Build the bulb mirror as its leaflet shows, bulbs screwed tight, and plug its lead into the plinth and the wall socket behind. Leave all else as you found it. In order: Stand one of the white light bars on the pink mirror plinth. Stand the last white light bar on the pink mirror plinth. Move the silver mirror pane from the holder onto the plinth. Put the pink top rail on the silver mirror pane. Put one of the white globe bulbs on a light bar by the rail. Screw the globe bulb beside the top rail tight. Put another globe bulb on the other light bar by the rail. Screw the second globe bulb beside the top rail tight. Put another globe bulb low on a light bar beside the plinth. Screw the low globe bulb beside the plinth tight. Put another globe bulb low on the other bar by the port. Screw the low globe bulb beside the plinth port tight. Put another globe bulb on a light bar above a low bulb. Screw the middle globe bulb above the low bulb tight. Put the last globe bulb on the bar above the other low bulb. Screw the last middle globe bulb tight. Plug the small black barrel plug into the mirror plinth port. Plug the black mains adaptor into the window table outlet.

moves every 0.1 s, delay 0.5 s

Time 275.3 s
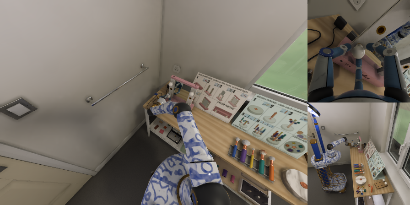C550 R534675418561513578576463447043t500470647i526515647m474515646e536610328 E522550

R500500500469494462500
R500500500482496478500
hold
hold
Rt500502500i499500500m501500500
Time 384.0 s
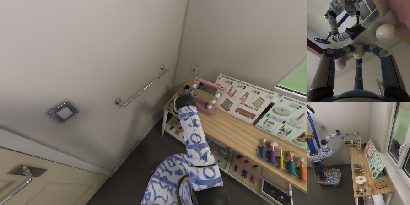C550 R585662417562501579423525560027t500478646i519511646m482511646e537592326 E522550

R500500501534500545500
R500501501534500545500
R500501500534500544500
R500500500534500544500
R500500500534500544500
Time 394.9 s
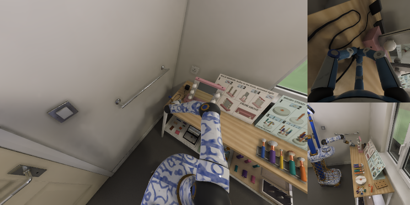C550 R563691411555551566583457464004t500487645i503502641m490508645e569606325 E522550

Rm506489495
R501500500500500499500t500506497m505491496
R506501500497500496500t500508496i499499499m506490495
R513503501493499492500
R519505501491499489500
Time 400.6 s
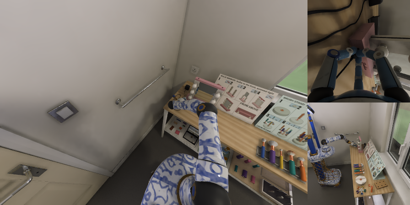C550 R579691416566550556571433477002t500487645i501501639m488506645e567607326 E522550

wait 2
Rt499525483i489491491
Rt499525483
Rt499525483
Rt499525483i489491492
Rt499525483
Rt499525483
Rt499525483i490491492
Rt499525483
Rt499525483
Rt499525483
R505502503t499525483
Rt498525483
Rt498525483
Rt498525483
R504501503t498525483
Rt498525483
Rt498526483
Rt498526483i491491493
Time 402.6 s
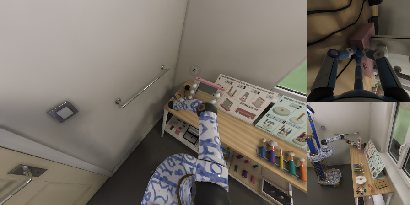C550 R579691416566550556571433477002t500487645i501501639m489506645e567607326 E522550

R504502503t498525483
Rt498525483
Rt498526482m527480476
Rt498526482
R504501503t498526482
Rt498525482
Rt498525482
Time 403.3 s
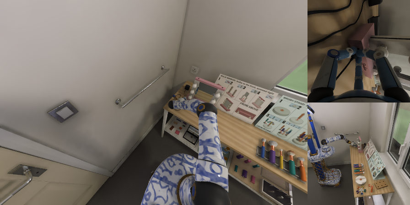C550 R579691416566550556571433477002t500487645i501501639m489506645e567608326 E522550

Rt498525483
Rt498525483
R500501501t499515492i495495497m516488489
Rt500501499i499499499m502499499
R501501501t500499500i501500500m499500500
Rt500499500i502501500m499500500
Rt500499500m499500500
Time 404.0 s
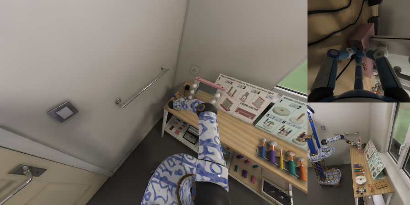C550 R579691416566550556571433477002t500487644i501501639m489506645e567608326 E522550

Rt500498500i503502501m498500500
Rt500497499m498501499
Ri502501500m498501499
Rt500499500
R500499500t500499501i507504503m498501501
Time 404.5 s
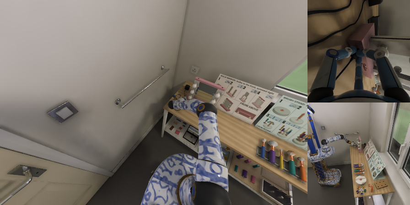C550 R579691416566550556571433477006t500485645i502501639m487508645e566608326 E522550

R499498499t500498502i510506506m497501502
R497496497t500497502i511506506m497502502
R494494494i508504504
R490491491i505503502
R487490489t500499500
R488491489
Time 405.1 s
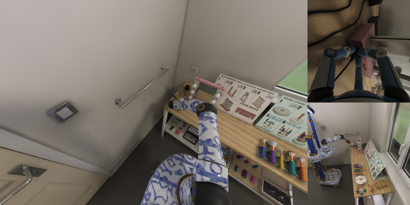C550 R579691416566550556571433477013t500482645i506504640m484509645e566608326 E522550

R491494492500500500500
hold
R499499500
hold
hold
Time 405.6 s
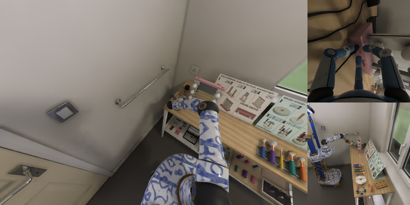C550 R576688413566550557571433477026t500479646i518510646m481511647e566603325 E522550

R499490492t500495500i505503500m495503500
R498479483t500489500i510506500m490505500
R497469476t500485500i514508500m487508500
R496463471t500484500i514508500m486508500
R495457467i510506500m490506500e511458481
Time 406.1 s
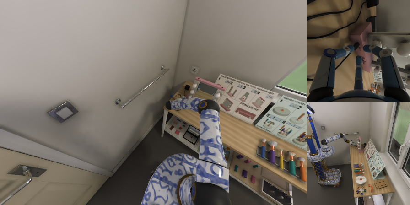C550 R573686410566550557571433477027t500478646i518511646m481511647e566601325 E522550

R495452463
R495451462
R495451462
R495452463e501456467
R495452463e499458464
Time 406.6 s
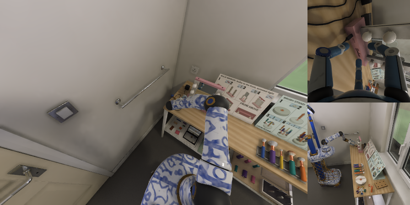C550 R571674401565550557571433477057t500463646i531518647m469518647e569587321 E522550

R496457467
R496461470
R497468474
R497472479
R497478484
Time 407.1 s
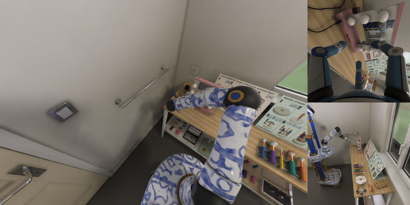C550 R567647380565550558571433477069t500457646i537521646m463521647e572561305 E522550

R498484488
R500491493
hold
hold
hold
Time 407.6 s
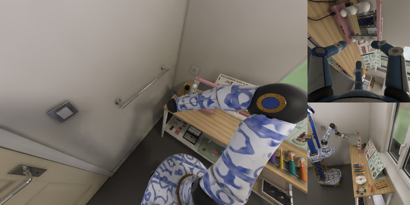C550 R565628364565550557571433477069t500457646i537521646m463521647e567543285 E522550

hold
B503502500
B508505500
B513509500
R500500501 B518513500
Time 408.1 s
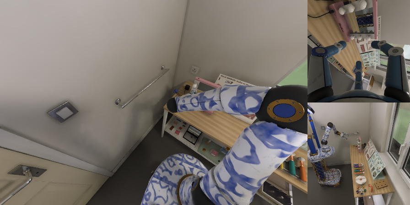C550 R565623361566550557571433477069t500457646i537521646m463521647e565540280 E522550

B524517500
B528520500
B533523500
B536525500
B539527500
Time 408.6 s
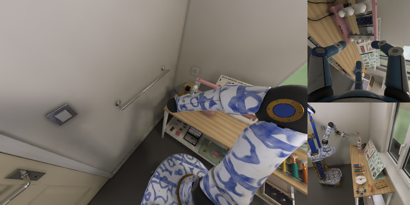C550 R564623361566550557571433477069t500457646i537521646m463521647e565540279 E522550

B542529500
B544531500
B545531500
B545531500
B545531500
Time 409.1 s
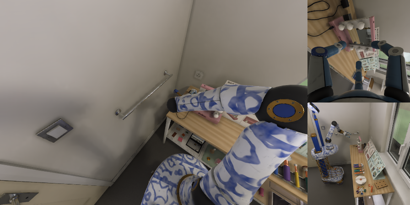C550 R565623361566550557571433477069t500457646i537521646m463521647e565540277 E522550

B544531499
B542529499
B540528500
B536525500
B533523500
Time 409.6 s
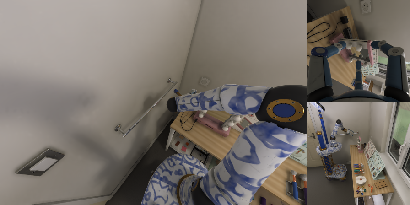C550 R564623361566550557571433477069t500457646i537521646m463521647e565540280 E522550

B529520500
B524517500
B519513500
B514509500
B508506500
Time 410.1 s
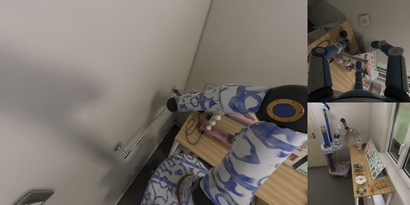C550 R565623361566550556570433477069t500457646i537521646m463521647e566540278 E522550

hold
hold
hold
hold
hold
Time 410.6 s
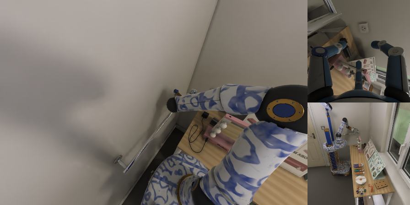C550 R565623361566550556571433477069t500457646i537521646m463521647e565540279 E522550

hold
hold
R501501500499500500500
R508508502495497500500
R516516504491494499500
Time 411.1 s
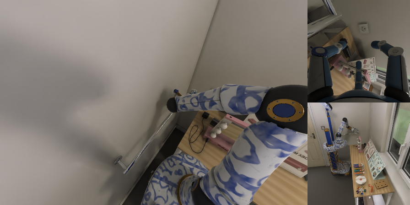C550 R565623361566550557571433477069t500457646i537521646m463521647e565540280 E522550

R524525506489492499500
R529531507487490499500
R533535508486489499500
R537539509486488499500e532519508
R539542509487488500500e535522508
R540542509487488500500e532523507
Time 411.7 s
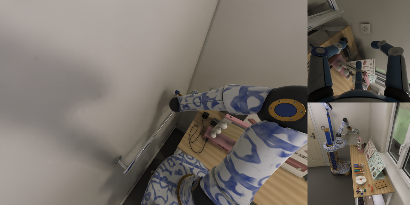C550 R568627362564553556571431485069t500457646i537521646m463521647e567540280 E522550

R539541509487488500500e529525506
R538541509488487500500
R535537509490487500500
R532533508490488500500
R528529506491489501500
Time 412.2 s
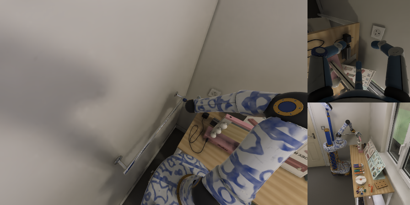C550 R586648366554566552569430517069t500457646i537521646m463521647e582549285 E522550

R523524506492490501500e513517504
R519519505493490500500
R515515504494492500500
R508508502497495500500
hold
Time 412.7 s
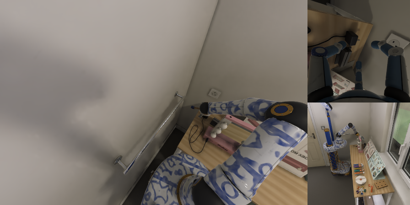C550 R606669371543577547561437548069t500457646i537521646m463521647e595562289 E522550

hold
hold
hold
hold
R498507502
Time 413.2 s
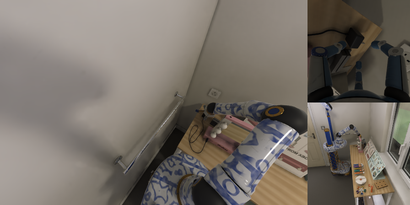C550 R615680373535583543552444564069t500457646i537521646m463521647e600569291 E522550

R497516504499501500500
R499519503
R499519501
R499516500
R500511500
R500506499
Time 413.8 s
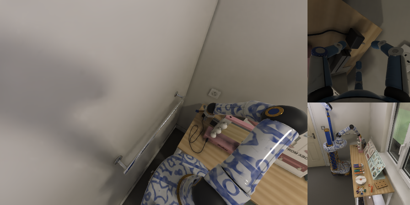C550 R615681374535583544552444564069t500457646i537521646m463521647e600570292 E522550

hold
hold
hold
hold
Rt500505500i495497500m505497500
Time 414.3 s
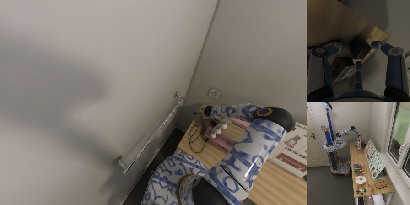C550 R615690374536583542553445564069t500457646i537521646m463521647e601577295 E522550

R501500499t500511500i491494500m510494500
Rt500511500i490494500m511494500
R501501500t500511500i490494500m511494500
R500502500t500503500i498500499m502499499
Rt500503498i490495496m510495496
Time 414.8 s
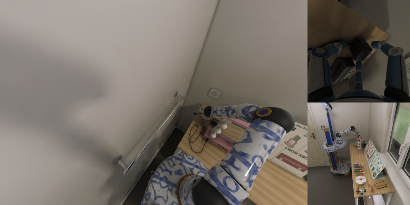C550 R615691374536583542553445564068t500458646i537521646m463521647e601577296 E522550

Rt500511495i479489491m521489490
Rt500520490i469483484m531483483
Rt500517492i468484484m532484483
Rt500509496
Rt500502499m531490485
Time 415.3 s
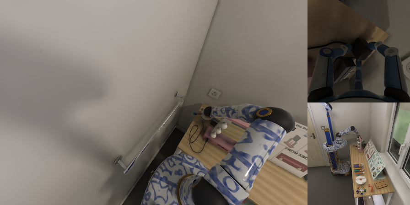C550 R615691374536583543553444564049t500472646i531517647m470516648e602577296 E522550

hold
Rt500502499
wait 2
Rm532491485
R499496499i468490485e502498497
R499488499
R500479500t500504499i468492486
R500473500m531493486
R500473500t500504498
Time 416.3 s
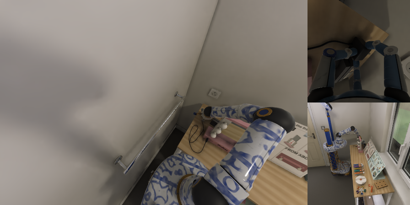C550 R615690374536583543553444564032t500487639i529509645m472508644e602577295 E522550

R500478500i468492485
R500487500m532493485
hold
hold
hold
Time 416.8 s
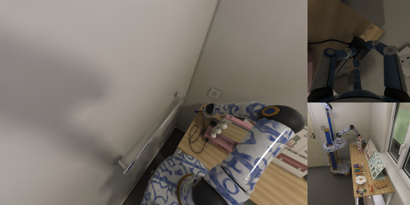C550 R615683374536583543553444564033t500486640i529508645m472507644e600571293 E522550

Ri468493485
R500499502
R502495512500499500500i467493485
R503489524e499506507
R504485535500499500500e499511510
R506481541500498500500e499514513
R505482540
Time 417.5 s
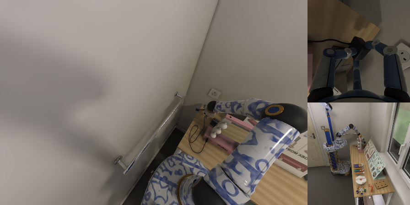C550 R615677374536583543553444564033t500487639i529508645m472507644e597567291 E522550

R505483536501498499500
R504486530
R503489523
R502494512i467493485m532494485
hold
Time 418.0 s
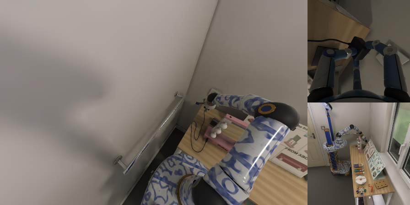C550 R617670388535583543552445566033t500487639i529508645m472507644e597571296 E522550

hold
hold
R507496500501499500500
R514492500
R516491500500499500500i467494485m533494485
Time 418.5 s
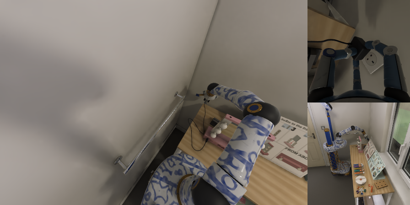C550 R619664403534583544550444566033t500487639i529508645m472507644e596578302 E522550

R514491500
R513492500
R510494500501500500500
R505497500
hold
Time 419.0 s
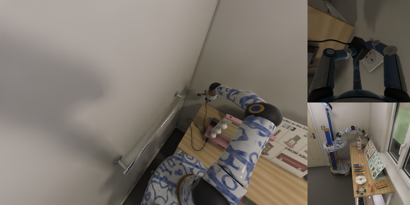C550 R621663403534583545549444566033t500487639i529508645m472507644e597578300 E522550

hold
R501499501t500503499
R502499502499500500500
R503499504498500500500
R503499504
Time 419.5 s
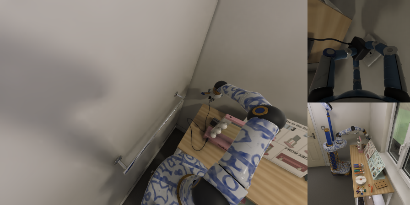C550 R628659403534582546549443566033t500487639i529509645m472507645e599579299 E522550

R503499505
R503499504
R503500504
R504500505
hold
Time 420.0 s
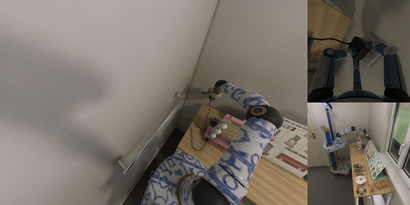C550 R629659404534583544549445567033t500487639i529509645m472507645e599580300 E522550

R502500502
hold
Ri466493485
hold
R502500502
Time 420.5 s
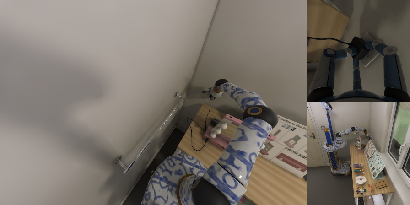C550 R631659406534583544549445567033t500486639i529509645m472507644e599583302 E522550

R503500503m534495484
R504500504
R505501505
R505501506
R505500507
R505500507
R506501508
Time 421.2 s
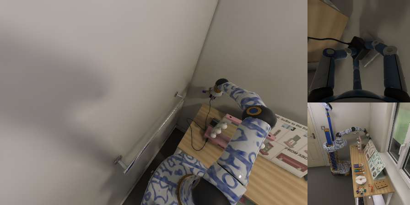C550 R631658407534583544549445567033t500486639i529508645m472507644e599584303 E522550

R507501508t500506497i469492485m531493485
R508501509
R508502509
R508502509
R507501508
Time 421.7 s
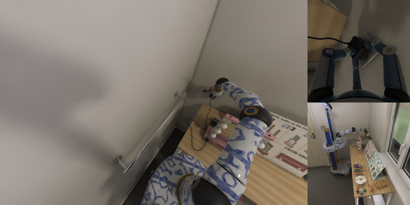C550 R632658409533584544549445568033t500484640i529507645m472505644e599586304 E522550

hold
R506502507
hold
hold
R501502502500500500500
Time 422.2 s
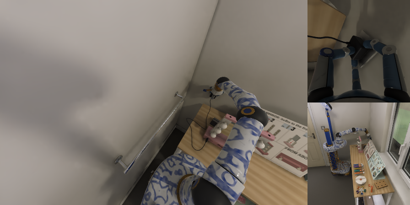C550 R634658411533584543549446568035t500481640i529503644m472502644e598589306 E522550

hold
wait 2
R500500501500500500500
hold
hold
R501500501
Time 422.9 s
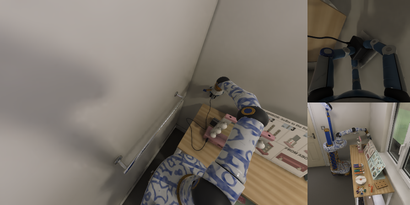C550 R633658410533584543550446568035t500482640i529504644m472502644e598589306 E522550

R500500500
hold
Rt500507498i469493485m532494485
hold
Rt500505498i475491488m526492488
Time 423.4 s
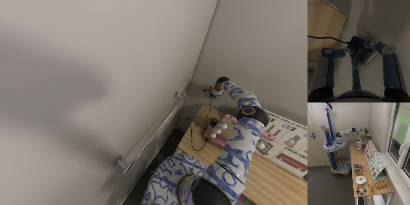C550 R633658410533584543550446568034t500483640i529504644m471503644e598588305 E522550

Rt500502499i490497497m511498497
Rt500500499i500501500m500501500
Rt500499500i501501500m499501500
Rt500498500i501501500m499501500
Ri501501500m499501500
Rt500493501i503504500m497504500
Rt500481505i507511501m491510501
Rt500479505i505512501m494514501
Rt500486504i503509501m497511501
Ri501505501m501507501
Rt500498501i500504501m500505501
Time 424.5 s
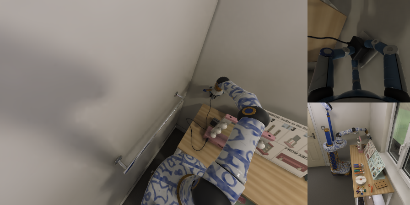C550 R633658410533584543550446568039t500481640i531506645m468504645e598588305 E522550

Ri500504501m500505501
R501495501501500498500i500505501m500506501
R501489500502500498500i500505501m500507501
R496481494i501506500m500508501
R489476486i501506500m500509501
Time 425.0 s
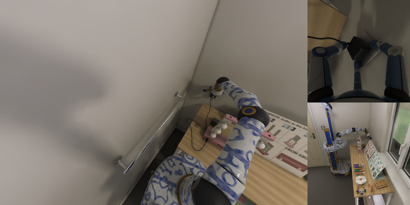C550 R633658409533584543550446568065t500459646i536518646m463516646e598588305 E522550

R483474479i501501500
R480475475i500498500m500499500
R478479472m500497499
R477482471
R478485471m500498500
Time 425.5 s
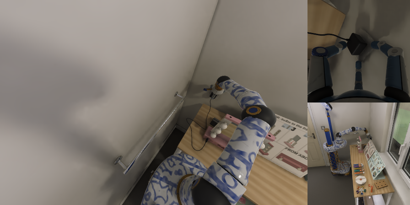C550 R631653407534583544549444567068t500459646i536522647m464522647e598584303 E522550

R480487474
R483489478
R486491483
R492495490
hold
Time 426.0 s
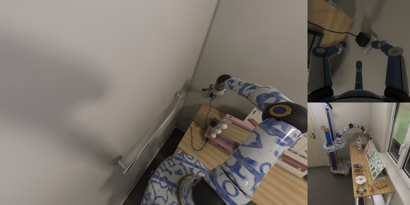C550 R620641393535582545548443567068t500458646i537521647m464522646e597565290 E522550

hold
hold
hold
hold
hold
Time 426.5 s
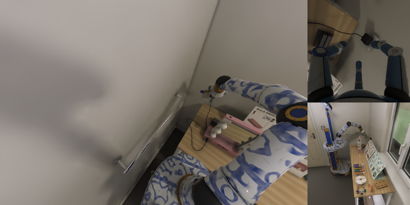C550 R613637384534583544549444567068t500458646i537521647m463521647e592554282 E522550

hold
hold
hold
hold
hold
